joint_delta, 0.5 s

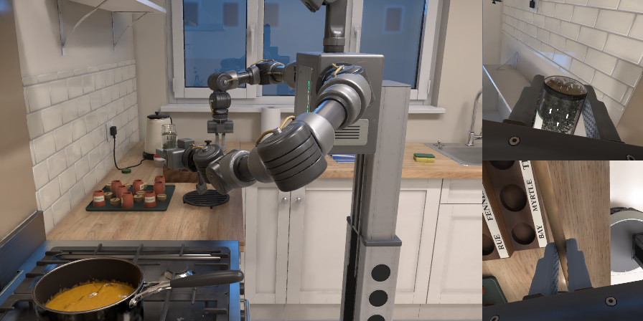R joints 84 78 -93 108 -82 -4 28, 390 -527 1052, 0 0 -100, -100 -4 0, 11. L joints 67 62 -100 124 20 -6 65, 531 156 1209, 60 -80 -4, 80 60 0, 42. Torso joints 900. Base. Camera 383 1331 1496, -4 -97 -26, -100 4 1

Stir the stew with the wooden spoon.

R501498501503497499505489 L499502500499501503500491 B500500533
